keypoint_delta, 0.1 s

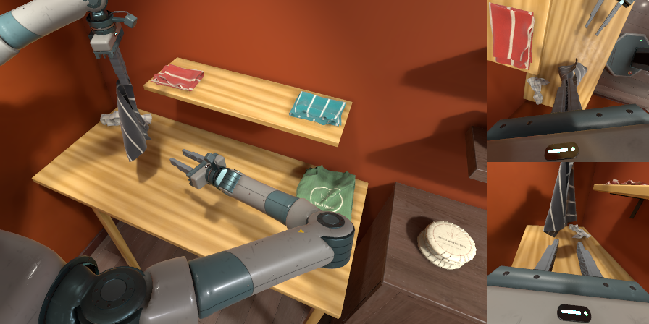R -211 764 717, -75 23 63, 64 1 76, 45. L -366 526 825, 3 100 8, 2 8 -100, 2. Base. Camera 983, 1 74 67, 100 -2 0

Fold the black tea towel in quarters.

R499505503496497492492497495 L499500500497499504503500494 B500500500
